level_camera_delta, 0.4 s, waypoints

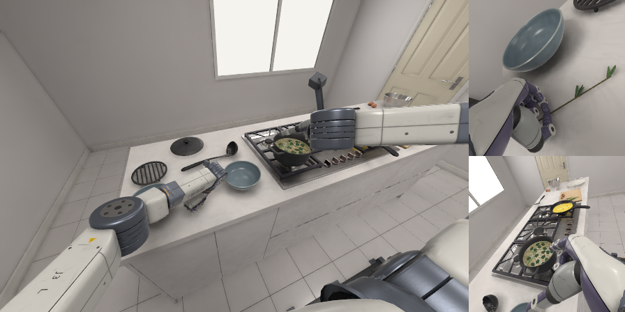R 206 254 443, -33 60 73, 92 4 39, 72, tips 15 -12 123, 16 105 124, 6 44 74, -10 40 66, -22 39 60. L -176 624 403, 0 100 0, 94 0 33, 0, tips 18 -37 105, 20 -51 106, 7 -43 69, -10 -40 61, -21 -39 56. Base. Camera 611, 0 63 78, 100 0 0

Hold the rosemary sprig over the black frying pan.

R500500501500500500499t500500500i500500500m500500501r500500500l501500500 L500502500500500500501t501496498i499503500m500500496r500500497l500500498
